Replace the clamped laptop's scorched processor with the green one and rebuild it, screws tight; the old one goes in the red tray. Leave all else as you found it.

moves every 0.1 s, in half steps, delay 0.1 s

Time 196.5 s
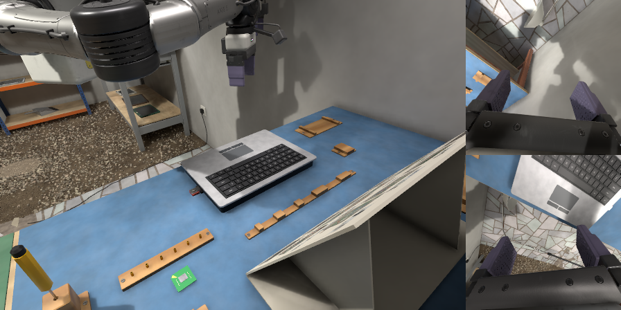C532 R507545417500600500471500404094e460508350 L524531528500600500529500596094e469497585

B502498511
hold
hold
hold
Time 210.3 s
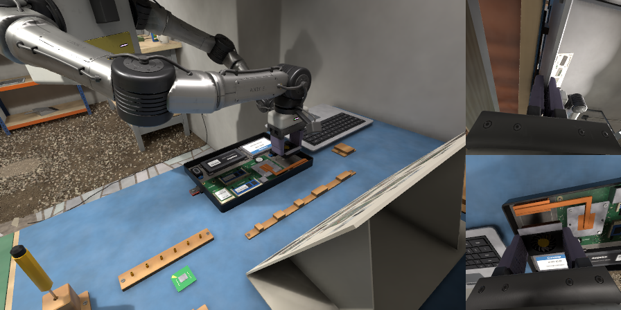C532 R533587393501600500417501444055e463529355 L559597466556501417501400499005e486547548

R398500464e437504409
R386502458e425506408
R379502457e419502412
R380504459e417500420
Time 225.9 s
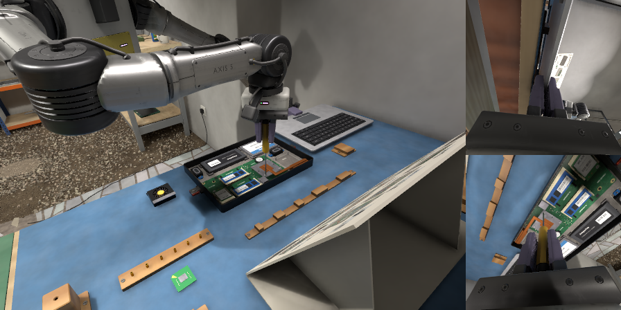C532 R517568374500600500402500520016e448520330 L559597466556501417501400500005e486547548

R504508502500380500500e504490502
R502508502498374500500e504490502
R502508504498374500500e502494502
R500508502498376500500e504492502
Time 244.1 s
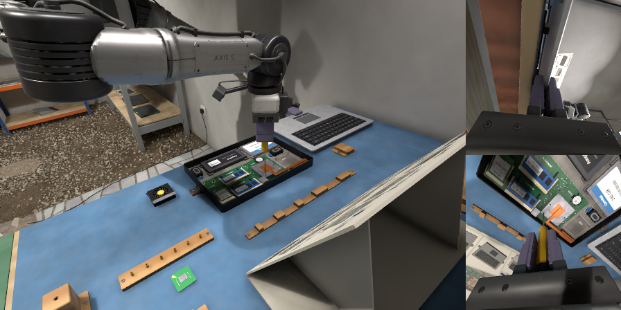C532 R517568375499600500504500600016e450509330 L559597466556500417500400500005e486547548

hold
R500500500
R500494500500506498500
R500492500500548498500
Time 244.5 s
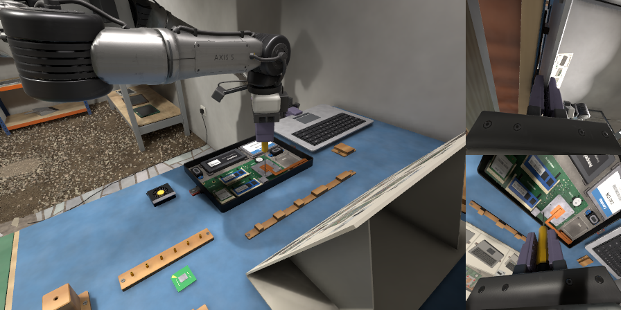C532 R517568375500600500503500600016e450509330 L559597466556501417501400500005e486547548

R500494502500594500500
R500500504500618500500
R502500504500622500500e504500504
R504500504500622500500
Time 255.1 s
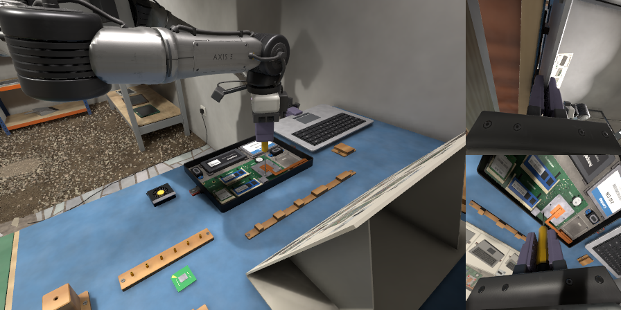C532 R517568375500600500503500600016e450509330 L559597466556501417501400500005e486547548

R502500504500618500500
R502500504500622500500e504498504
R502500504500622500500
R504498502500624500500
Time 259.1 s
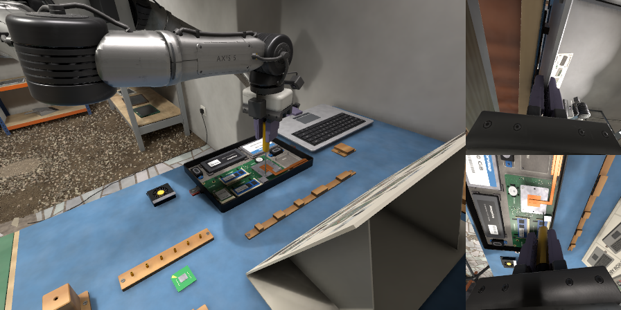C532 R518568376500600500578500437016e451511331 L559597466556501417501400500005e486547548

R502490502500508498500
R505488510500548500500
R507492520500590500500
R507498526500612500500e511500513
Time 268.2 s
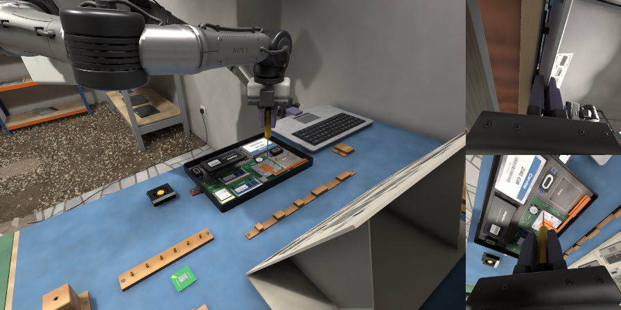C532 R521568393499600500599501489016e459510341 L559597466556501417501400500005e486547548

R498506498498374498500
R498506498498376500500
R498506498500376498500
R500506496500374498500e498498498
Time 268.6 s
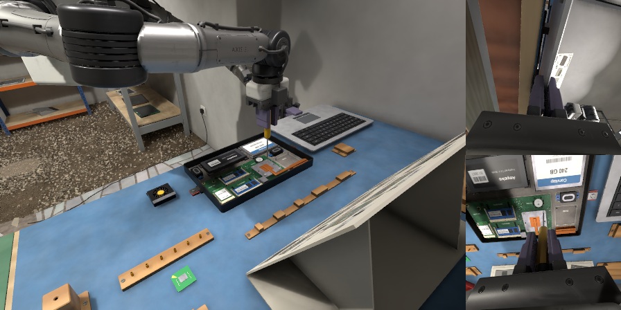C532 R520568393500600500571500571016e459509341 L559597466556501417501400500005e486547549

R500506496500374498500
R500506496498384498500
R502506498498424498500
hold
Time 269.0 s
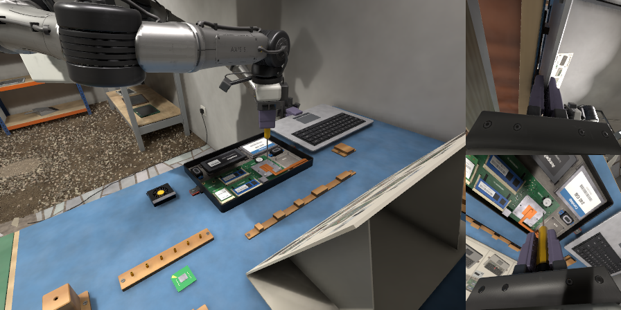C532 R520568392500600500495500600016e459509340 L559597466556500417500400500005e486546548

R502506500500494498500
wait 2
R500500500
R500494500500508498500e500492498
R500492500500548498500e500492498
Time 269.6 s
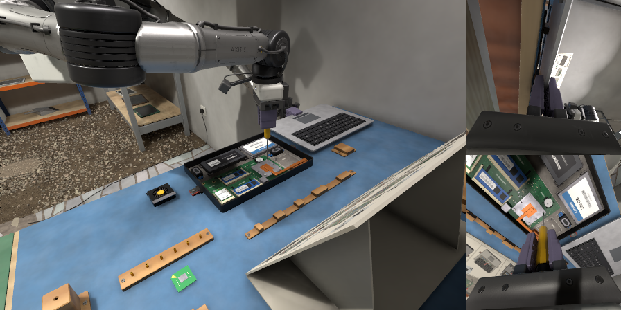C532 R520568392500600500489500599016e459509340 L559597466556501417501400500005e486546548

R500494502500594500500e502496502
R500498502500618502500
R502500504500622500500e502502504
R502502504500622500500
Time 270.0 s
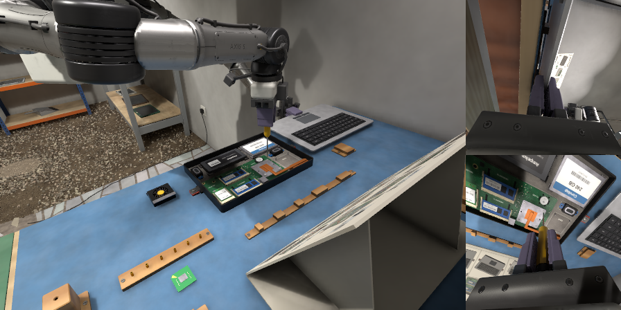C532 R520567393500600500554500584016e459508340 L559597466556501417501400500005e486546548

R504500504500622500500e502502504
R504500502502624500500
R504498500500624500500e502498502
R504500500500622500500
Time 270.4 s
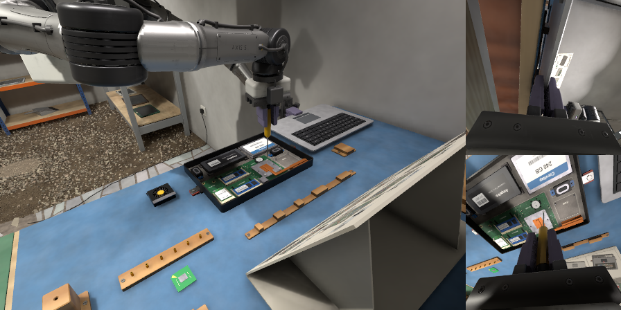C532 R521567393500600500598500522016e459509341 L559597466556501417501400500005e486546548

R504500500500622500500
R504500498500622500500e500504502
R502500496500624500500
R502500498500624500500e498500498
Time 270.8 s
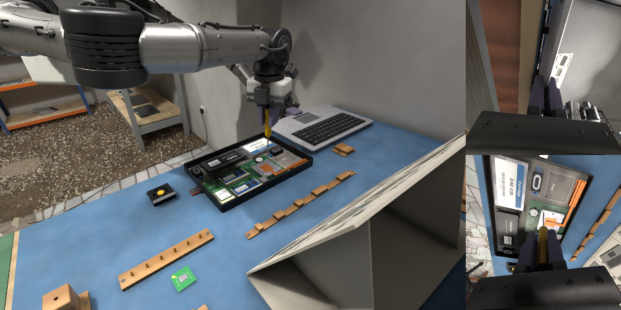C532 R521567393500600500579500438016e459510341 L559597466556501417501400500005e486547548

R502502498502622500500
R502498496502622500500
R500498494500624500500e498498496
R498500496500624500500
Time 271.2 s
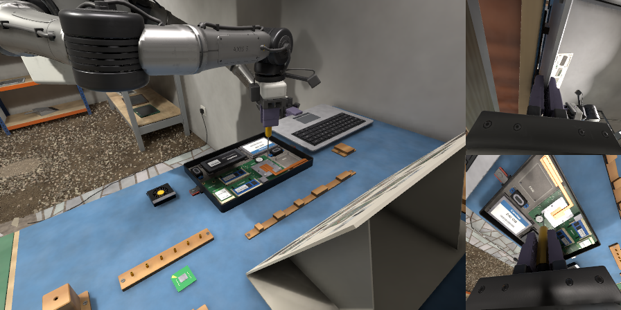C532 R522567392500600500501500400016e459511341 L559597466556501417501400500005e486547548

R498500498500622500500
R498500498500622500500
R498500498500624500500e498502498
R496500498500624500500
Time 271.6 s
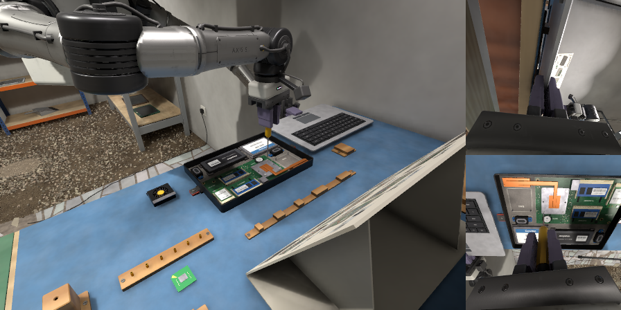C532 R521567392500600500422500437016e459511340 L559597466556501417501400500005e486547549

R498500498500614500500
R498508500500572500500
R500512500500520500500
R502510500500456500500e502496502
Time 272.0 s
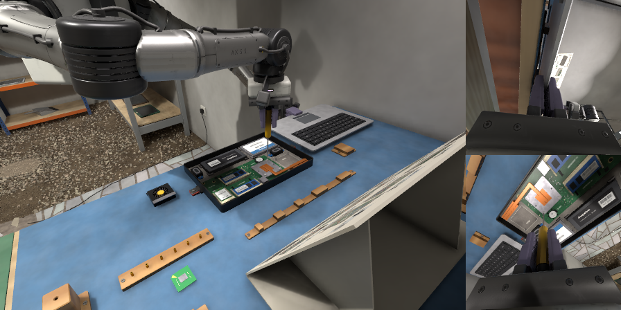C532 R521568391500600500400500507016e458513340 L559597466556501417501400500005e486547548

R504506500500406498500e502494502
R502506502500380498500
R502506502500376498500e502496502
R502506504498376498500
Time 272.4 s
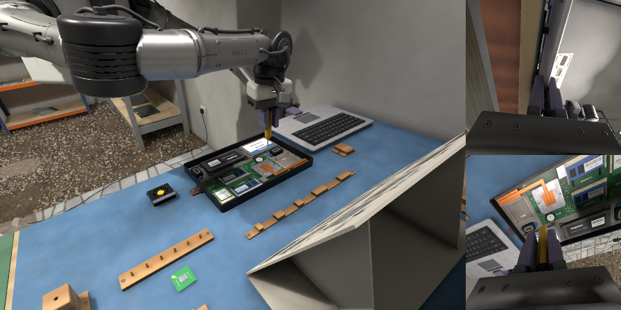C532 R521568392500600500411500455016e458512340 L559597466556501417501400500005e486546548

R502506504498374498500
R500506504500374500500e504494504
R500506502500374500500
R498506504500374500500
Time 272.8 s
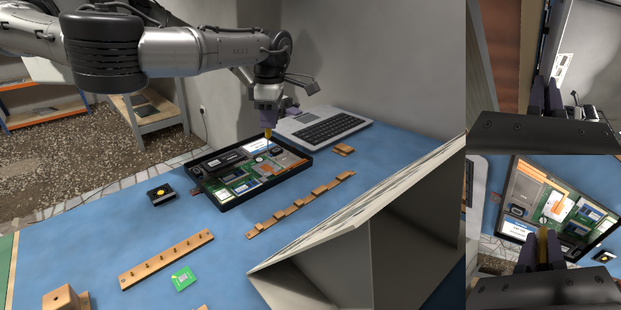C532 R522568392500600500479500402016e459510341 L559597466556501417501400500005e486547548

R498506502498376498500
R498506502498376498500e502494502
R498506502500374500500
R498506500498374500500
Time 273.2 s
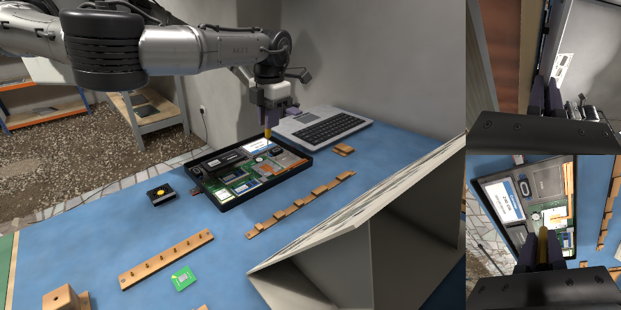C532 R521568393500600500563500422016e459510341 L559597466556501417501400500005e486547549

R498506500498376498500e500500500
R496506500500376498500
R498506498500374498500e500494498
R498506498498374498500
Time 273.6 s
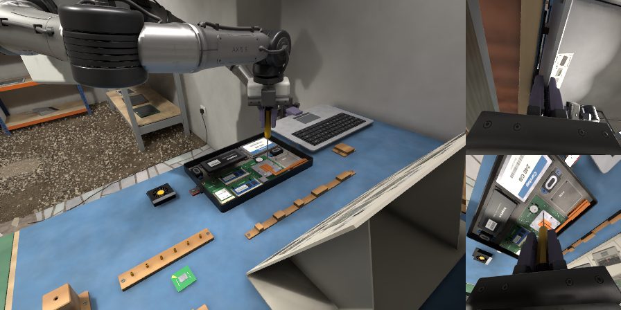C532 R521568393500600500600500500016e459509341 L559597466556501417501400500005e486547548

R498506498498376498500
R498506498498376498500
R500506496500374498500e500498500
R500506496500374498500
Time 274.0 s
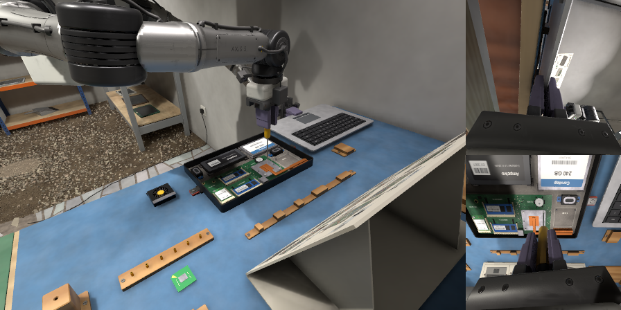C532 R520568393500600500562500578016e459509341 L559597466556501417501400500005e486547549

R500506496500384498500
R502506498498426498500
R502506500498470498500
hold
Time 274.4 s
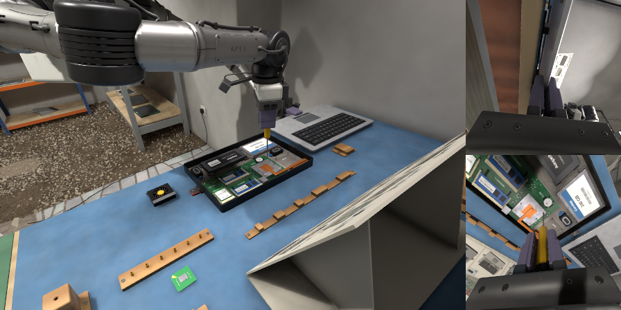C532 R520568392500600500492500600016e459508340 L559597466556500417500400500005e486546548

R502506498500498498500
hold
hold
R500500500
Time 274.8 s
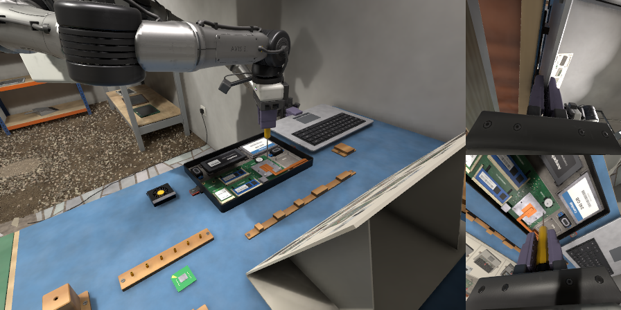C532 R520568392499600500489500599016e459508340 L559597466556501417501400500005e486546548

R500494500500508498500
R500492500500548498500
R500494502500594500500
R500498504500618500500e502502504
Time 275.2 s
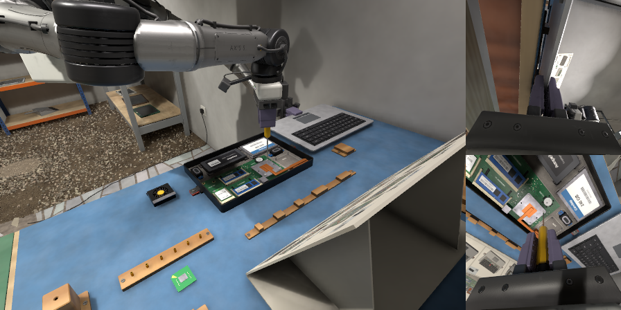C532 R520567392501600500503500600016e458508340 L559597466556501417501400500005e486546548

R502500506500622500500
R504500504500622500500e504502506
R504502502502624500500
R504500500502624500500e502500502
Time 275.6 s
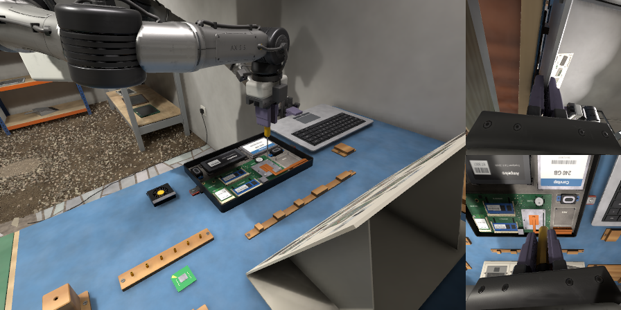C532 R521567393500600500585500553016e459509341 L559597466556500417500400500005e486546548

R502500500500622502500
R504498500500622500500
R504500500500624500500
R502500498500624500500e500500500
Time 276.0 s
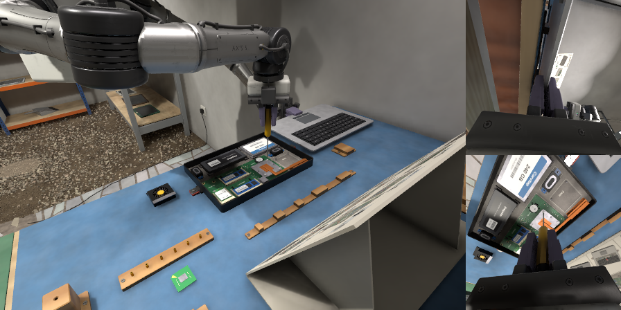C532 R521567393500600500598500478016e459510341 L559597466556501417501400500005e486546548

R502500498500622500500
R504498498500622500500
R502500498502622500500
R500500496502624500500e498506498
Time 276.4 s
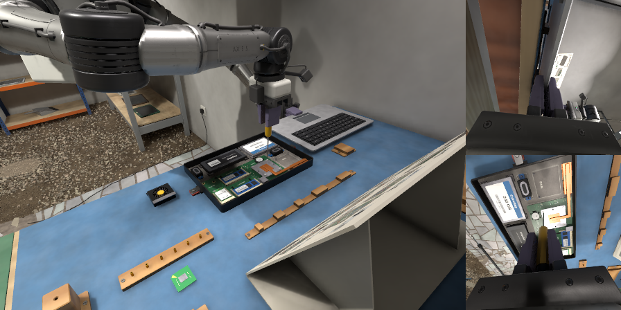C532 R522567393500600500534500406016e459512341 L559597466556501417501400500005e486546548

R500500494500624500500
R500500496500622500500e500498498
R498502498500622500500
R498498498500624500500
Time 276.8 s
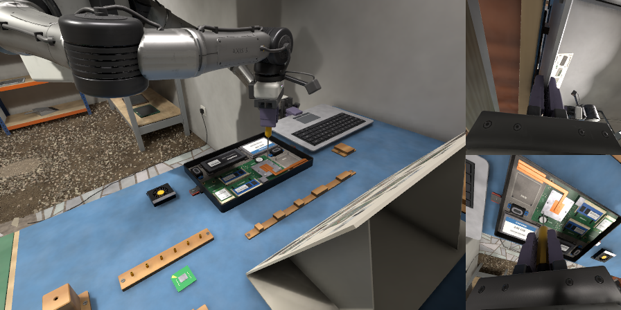C532 R522567392500600500457500410016e459512341 L559597466556501417500400500005e486546548

R498498498500624500500
R498502498500622500500e494508496
R496502500500614500500
R498506500500574500500
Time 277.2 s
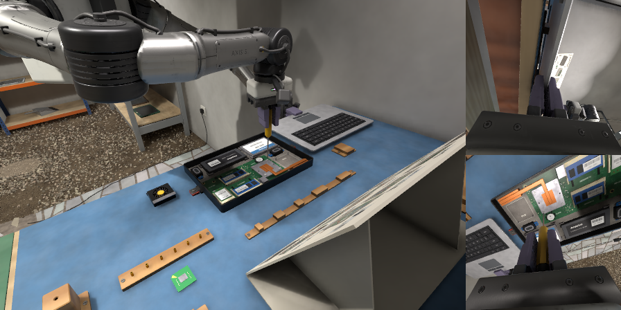C532 R521567391500600500401500487016e458514340 L559597466556501417501400499005e486546548

R500514500500520500500
R502510500500456498500e502494500
R502506500500406498500
R502506502500380498500
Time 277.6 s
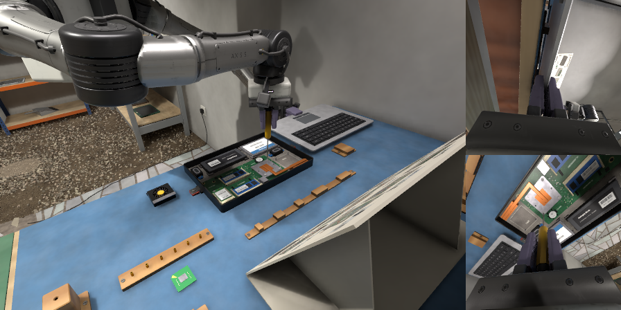C532 R521568392500600500400500496016e458514340 L559597466556501417501400500005e486546548

R502506502500376498500
R502506504500374500500e504492504
R502506504500374500500
R500506504498374498500
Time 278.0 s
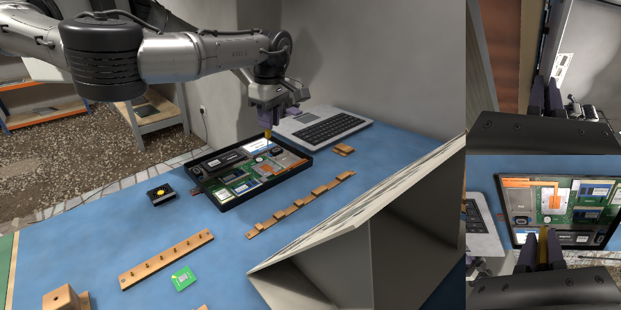C532 R521568392500600500439500421016e458513341 L559597466556501417501400500005e486546548

R500506504500376498500
R500506502500376500500e502494502
R500506502500374500500
R498506502498374498500
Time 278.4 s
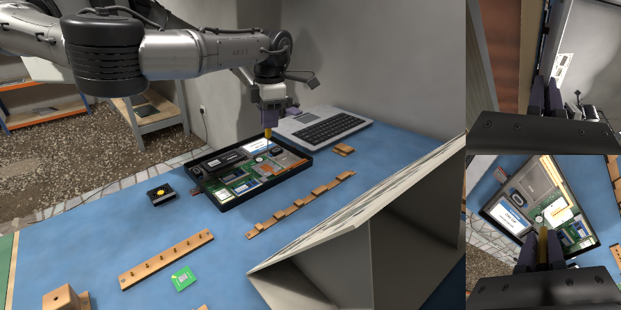C532 R522568392500600500523500403016e459512341 L559597466556501417501400500005e486546548

R498506502498374498500e500494500
R498506500500374498500
R498506500500376500500
R498506500498376498500e500494498
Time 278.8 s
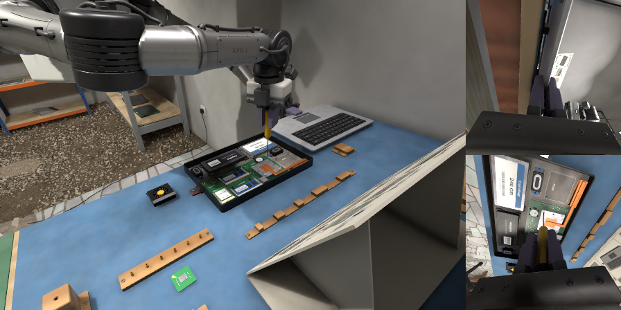C532 R521568393500600500591500458016e459510341 L559597466556501417501400500005e486546548

R498506500498374498500
R498506498500374498500
R498506498500374498500e498498498
R498506496500376498500
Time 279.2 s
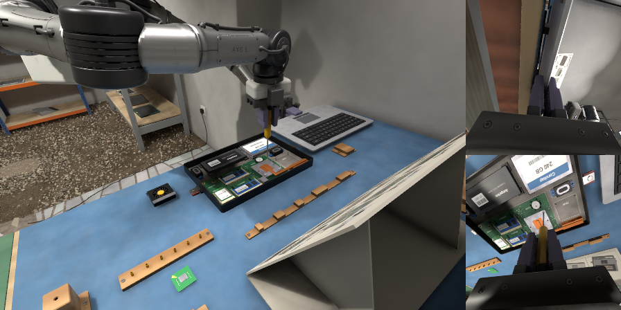C532 R521568393499600500590500544016e459510341 L559597466556501417501400500005e486547548

R500506496498376498500
R500506496498374498500e500496498
R500506496500382498500
R500506498500424498500
